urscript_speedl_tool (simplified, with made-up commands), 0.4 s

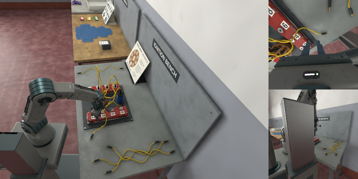R -176 1007 704, -5 100 3, -31 1 -95, 24. Base. Camera 1210, 6 71 71, 100 -9 0

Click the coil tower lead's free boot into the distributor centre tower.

speedl(in_tool([-0.040, 0.087, 0.102, -0.30, -0.45, -1.77]), a=5)
rq_move(200)
set_base([0.000, 0.000, 0.000])
